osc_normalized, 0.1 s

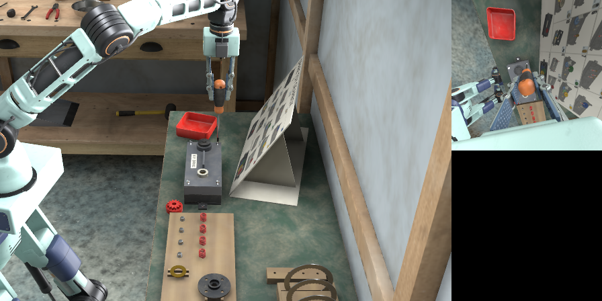R 480 406 244, -1 -1 -100, 96 27 -1, 32. Base. Camera 799 -1054 1051, -16 81 -56, 98 22 3

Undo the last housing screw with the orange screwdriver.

[-0.006, -0.001, -0.002, 0.003, -0.004, -0.343, 1.00, 0.000, 0.000, 0.000]
